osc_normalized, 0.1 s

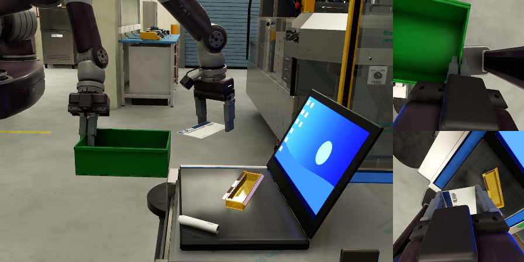R 589 -79 935, 11 9 -99, 65 -76 0, 76. L 260 -66 894, -9 -46 -88, -98 20 0, 8. Camera 311 -1056 1206, 22 94 -28, 98 -22 2

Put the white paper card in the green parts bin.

[-0.104, -0.049, 0.036, 0.002, -0.008, -0.162, -0.58, -0.001, -0.002, 0.000, 0.000, 0.000, 0.000, 0.87]
